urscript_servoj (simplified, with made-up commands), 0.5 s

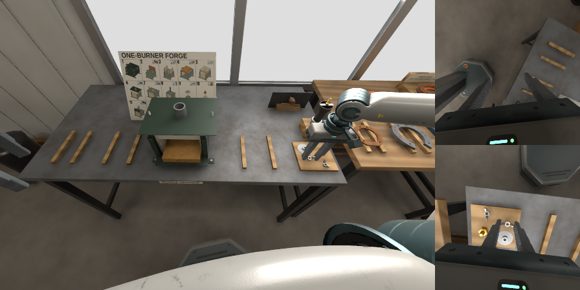R joints 104 80 -124 127 -101 72 -119, 414 -444 783, 0 0 -100, 24 97 0, 37. L joints 103 79 -86 130 103 -101 -17, 412 413 987, 0 0 -100, 94 35 0, 96. Torso joints 630. Base. Camera 126 -15 1346, 59 -11 -80, -19 -98 0
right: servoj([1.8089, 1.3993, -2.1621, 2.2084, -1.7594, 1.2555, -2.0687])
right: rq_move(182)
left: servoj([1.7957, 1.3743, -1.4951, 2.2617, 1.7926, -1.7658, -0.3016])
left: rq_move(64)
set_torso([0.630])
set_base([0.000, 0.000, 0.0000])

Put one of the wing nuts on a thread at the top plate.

right: servoj([1.8548, 1.1042, -2.0128, 2.2474, -1.5930, 1.3359, -1.8643])
right: rq_move(255)
set_base([0.000, 0.000, 0.0002])
